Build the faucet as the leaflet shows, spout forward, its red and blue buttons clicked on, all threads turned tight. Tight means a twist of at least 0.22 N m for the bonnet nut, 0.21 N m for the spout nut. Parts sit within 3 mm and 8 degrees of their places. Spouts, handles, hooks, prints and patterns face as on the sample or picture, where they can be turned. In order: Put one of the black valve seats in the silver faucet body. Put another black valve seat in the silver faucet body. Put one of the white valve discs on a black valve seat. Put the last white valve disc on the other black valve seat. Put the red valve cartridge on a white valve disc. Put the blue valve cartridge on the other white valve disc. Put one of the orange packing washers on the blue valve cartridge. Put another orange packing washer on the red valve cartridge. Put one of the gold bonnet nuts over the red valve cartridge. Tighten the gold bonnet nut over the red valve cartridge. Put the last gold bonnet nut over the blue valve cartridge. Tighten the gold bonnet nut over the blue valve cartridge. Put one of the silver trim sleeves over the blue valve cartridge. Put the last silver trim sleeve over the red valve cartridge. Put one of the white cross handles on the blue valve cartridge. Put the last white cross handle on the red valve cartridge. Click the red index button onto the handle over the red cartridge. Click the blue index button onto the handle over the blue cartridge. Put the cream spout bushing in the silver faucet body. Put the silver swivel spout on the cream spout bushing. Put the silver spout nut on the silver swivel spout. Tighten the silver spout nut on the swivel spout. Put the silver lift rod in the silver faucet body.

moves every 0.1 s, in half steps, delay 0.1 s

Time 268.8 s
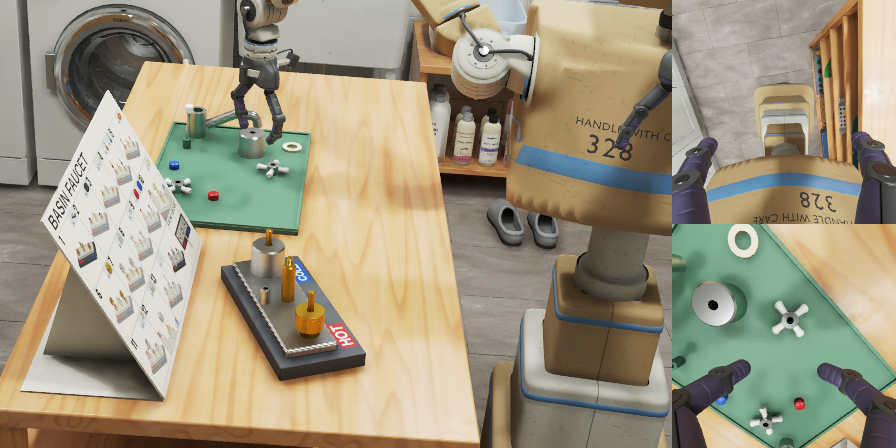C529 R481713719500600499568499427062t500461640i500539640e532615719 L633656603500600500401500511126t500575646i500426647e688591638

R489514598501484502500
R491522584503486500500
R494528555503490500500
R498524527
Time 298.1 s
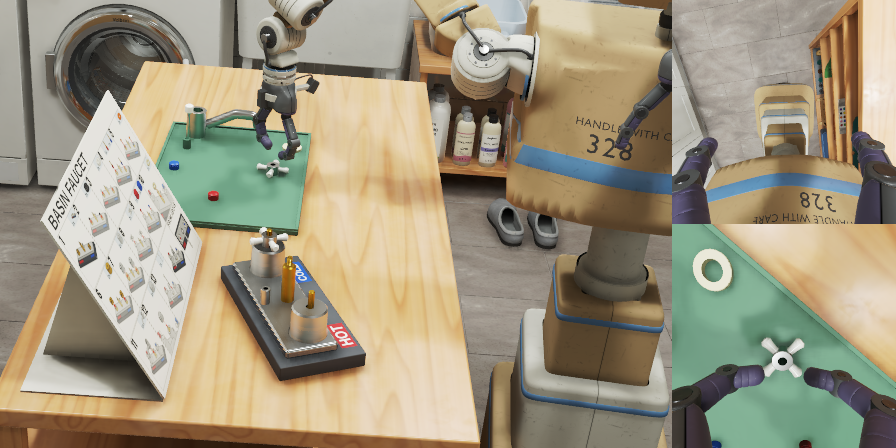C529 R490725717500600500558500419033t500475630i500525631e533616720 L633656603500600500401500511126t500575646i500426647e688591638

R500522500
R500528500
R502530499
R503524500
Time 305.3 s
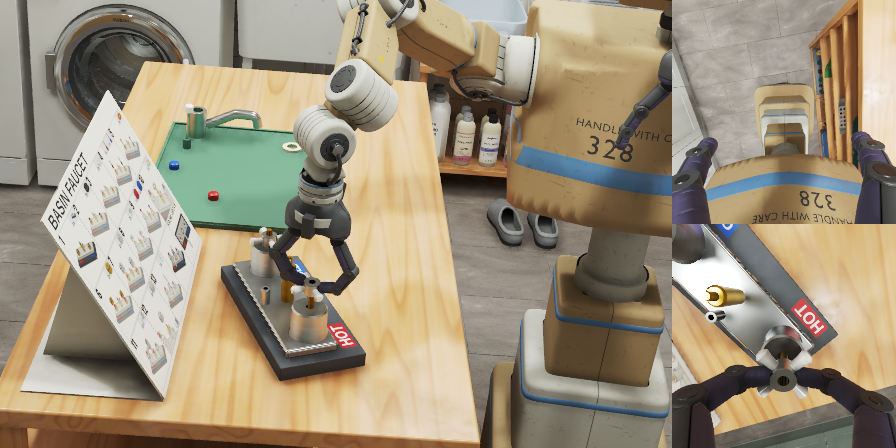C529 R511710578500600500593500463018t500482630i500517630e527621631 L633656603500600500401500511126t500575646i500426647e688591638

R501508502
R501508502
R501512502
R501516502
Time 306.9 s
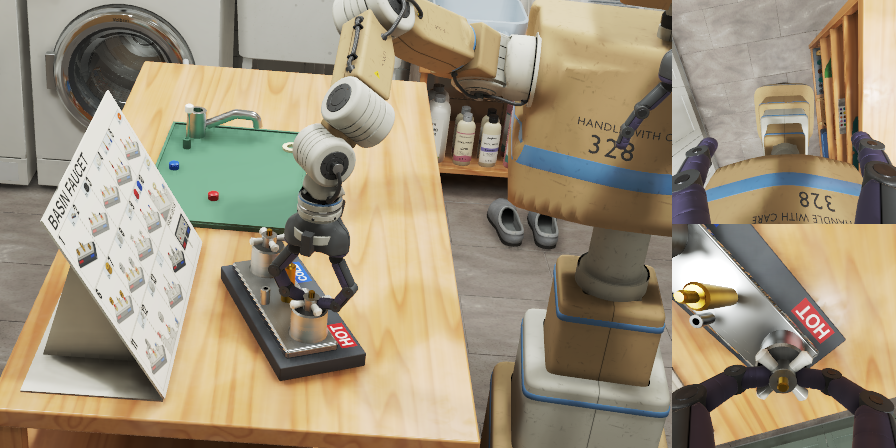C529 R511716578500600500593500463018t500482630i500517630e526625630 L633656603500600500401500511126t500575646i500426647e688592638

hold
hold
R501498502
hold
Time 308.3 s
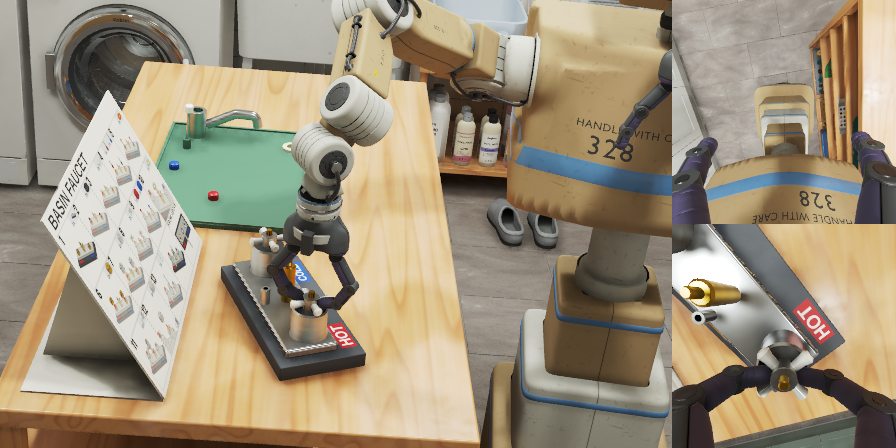C529 R511716578500600500594500466024t500479630i500520631e525624631 L633656603500600500401500511126t500575646i500426647e688591638

R502496503t500495500i500506500
Rt500498500i500503500
hold
Rt500501500
R502494503
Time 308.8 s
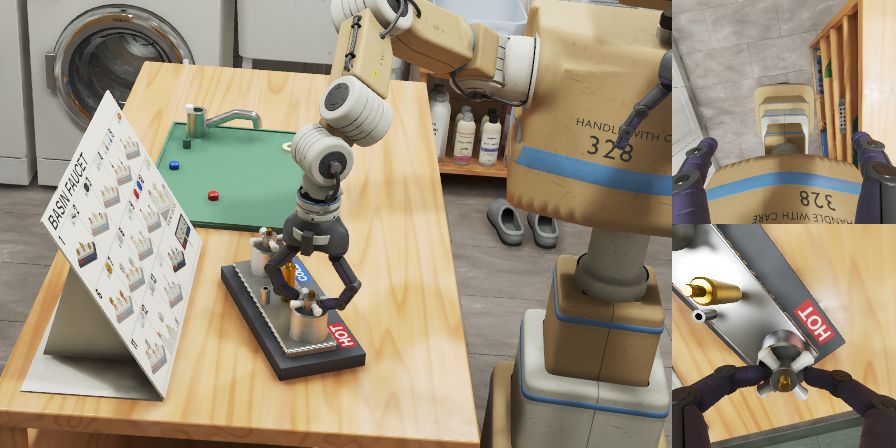C529 R511716578500600500595500468034t500474630i500525631e525624631 L633656603500600500401500511126t500575646i500426647e688591638

R502476503
R500456510
R489450536
R477454565
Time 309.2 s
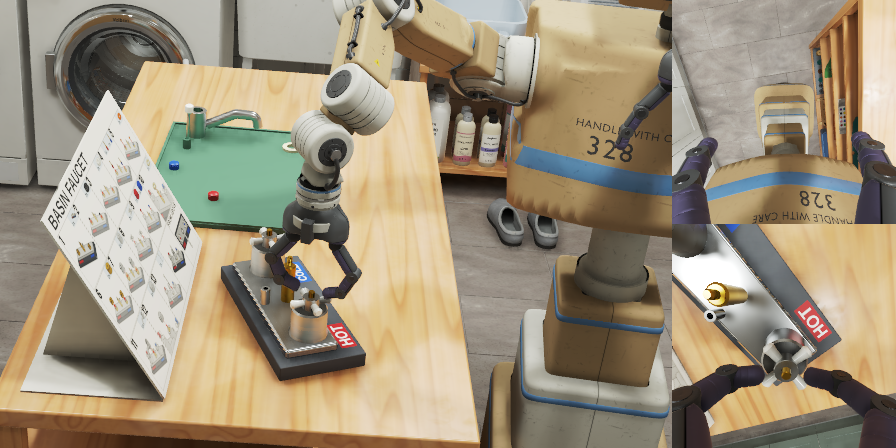C529 R509708583500600499595500468033t500475630i500525631e525620635 L633656603500600500401500512126t500575646i500426647e688591638

R466470588
R460486600501498502500
R460494603
R461498605
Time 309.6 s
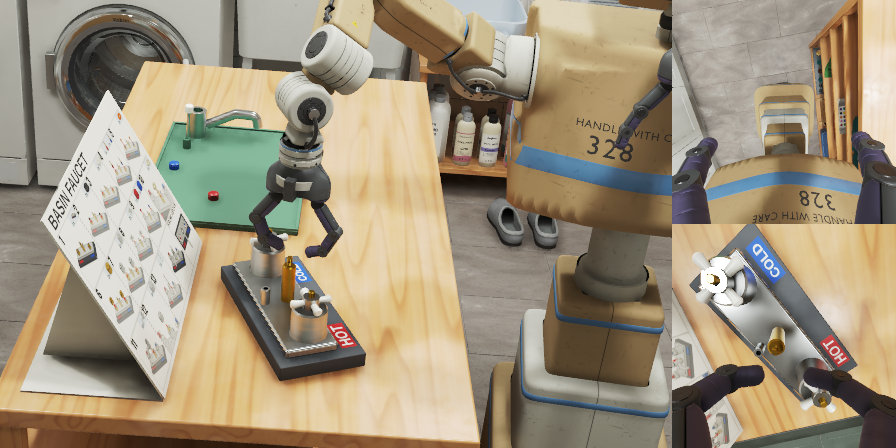C529 R500705603500600499595500469033t500475630i500525631e517616653 L633656603500600500401500511126t500575646i500426647e688591638

R461500605
R460502606
R460508603
R462514602
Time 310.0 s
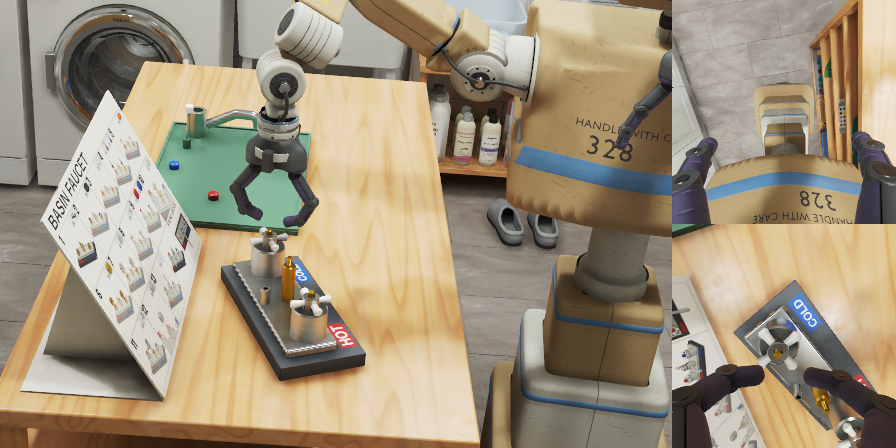C529 R491707625500600499595500469033t500475630i500525631e510620673 L633656603500600500401500511126t500575646i500426647e688591638

R462518602503498500500
R460524603
R460526603
R460524600
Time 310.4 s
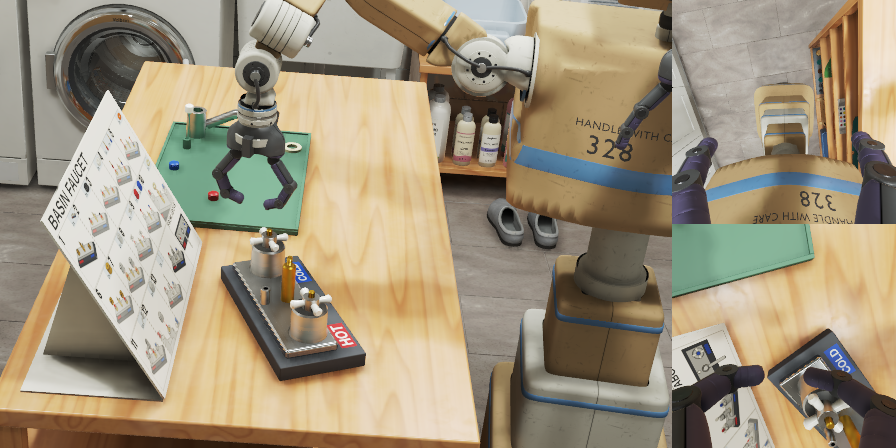C529 R482713647501600499595499470033t500475630i500525631e510624689 L633656603500600500401500511126t500575646i500426647e688591638

R460524600
R462524599
R462526599
R462526602501498502500
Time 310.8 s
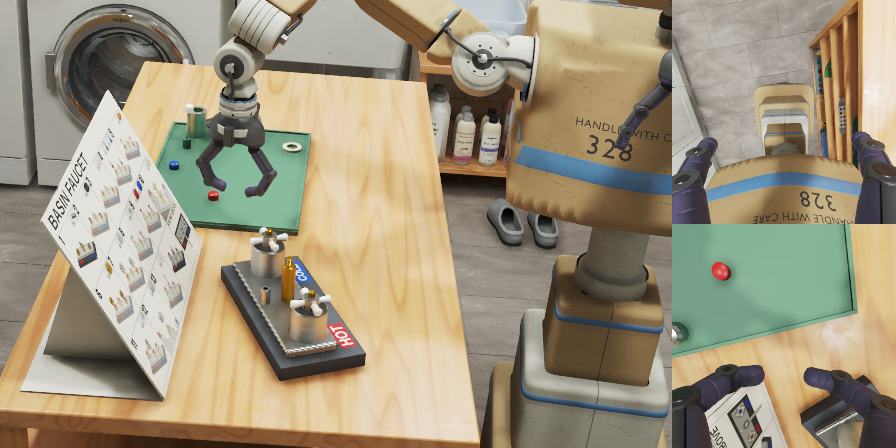C529 R473719668501600500595499470033t500475630i500525631e512624698 L633656603500600500401500511126t500575646i500426647e688591638

R464524598
R466522591
R473516571
R481510552
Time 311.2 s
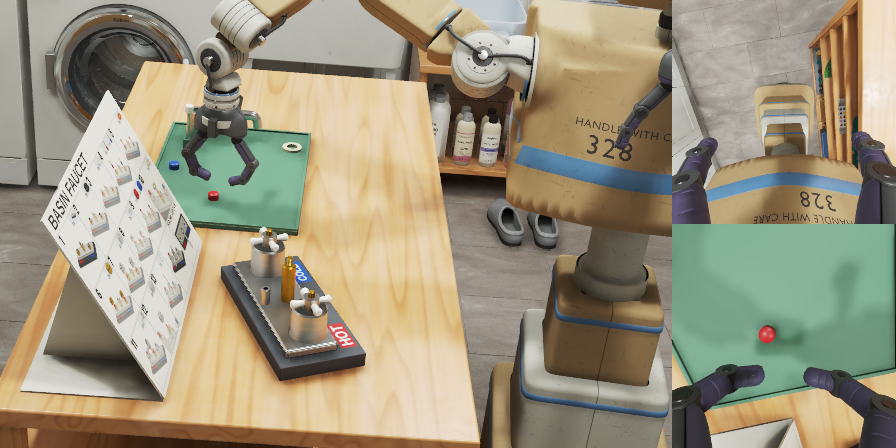C529 R466724685500600500596500471033t500475630i500525631e513626703 L633656603500600500401500511126t500575646i500426647e688591638

R492504529
hold
hold
hold
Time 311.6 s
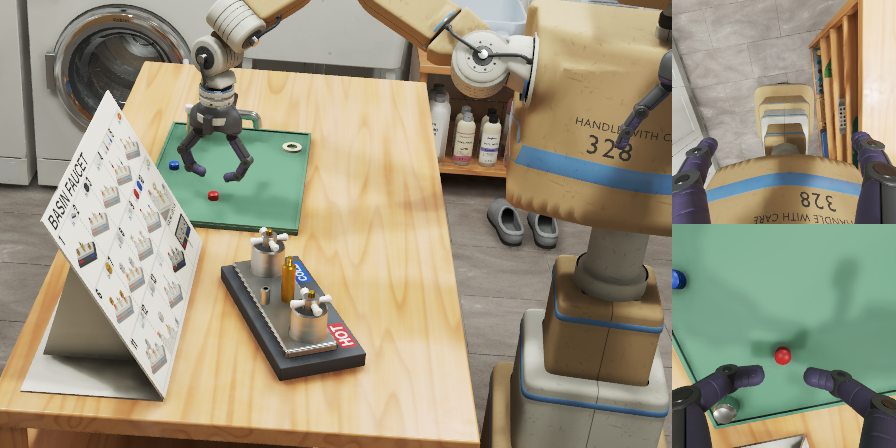C529 R465725687500600500596500471033t500475630i500525631e513627703 L633656603500600500401500511126t500575646i500426647e688591638

hold
hold
R503498500
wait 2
R503496500
hold
R503498500t500501500
R502508503t500505498i500492497
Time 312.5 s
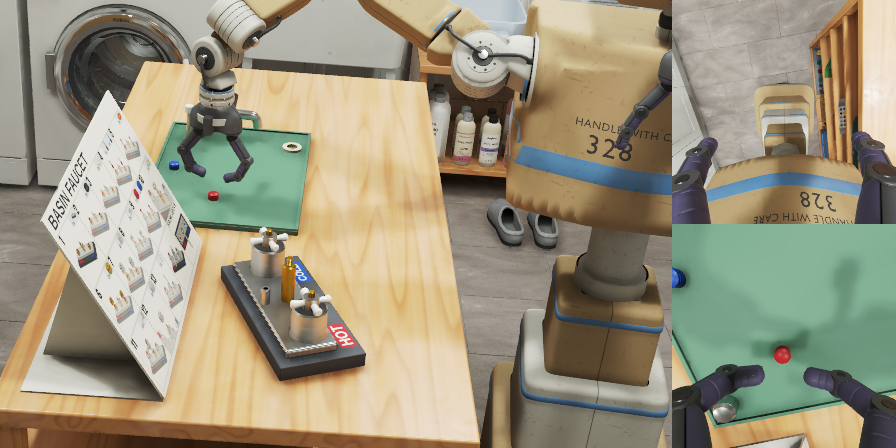C529 R465725687500600500596500471032t500476630i500525631e513627703 L633656603500600500401500511126t500575646i500426647e688591638

R502520503t500503500i500497500
R502530503t500507497i500489495
R502534503t500498501i500500501
R501528502t500504499i500491497
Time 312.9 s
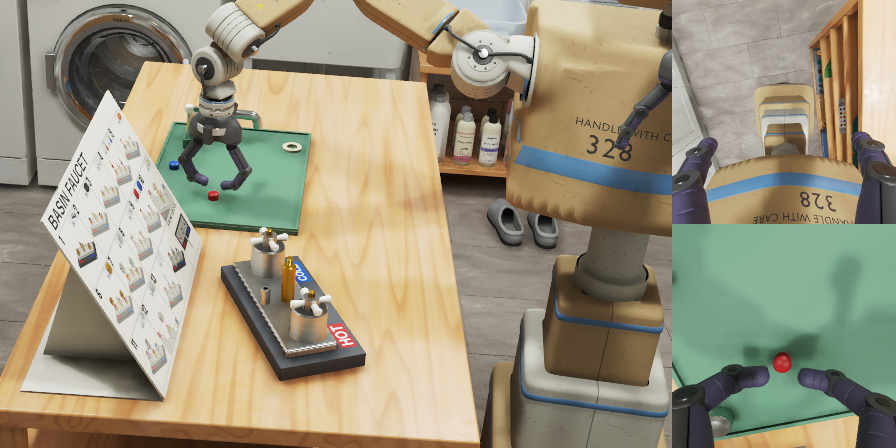C529 R465731687500600500596500471019t500481628i500517628e511630703 L633656603500600500401500511126t500575646i500426647e688591638

R501518502t500497502i500505503
R504508502
hold
hold
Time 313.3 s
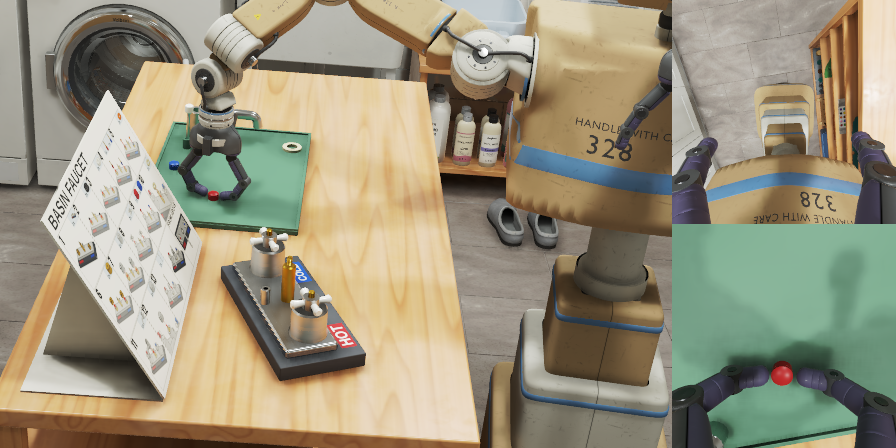C529 R465734687500600500596500471027t500478630i500521631e510632703 L633656603500600500401500511126t500575646i500426647e688591638

hold
R501496502t500507500i500495500
hold
Ri500495500
Rt500503500i500495500
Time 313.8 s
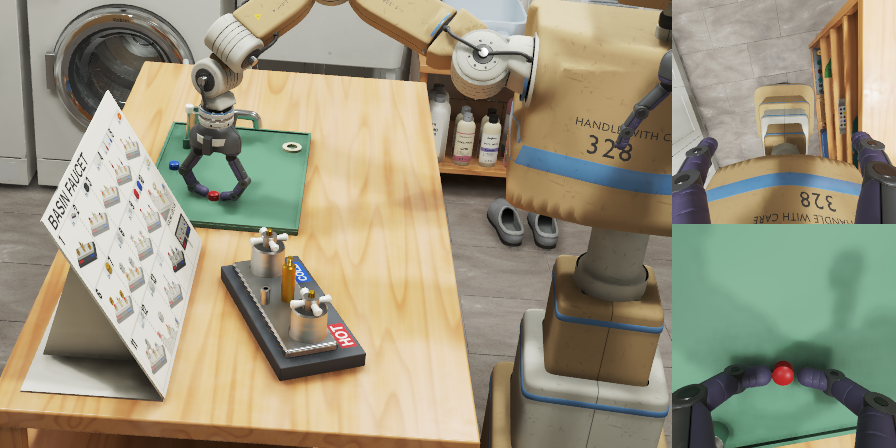C529 R465734687500600500596500471017t500484630i500518631e510632703 L633656603500600500401500511126t500575646i500426647e688591638

Rt500498500i500498499
Rt500501498i500494497
Rt500504497i500491495
Rt500505497
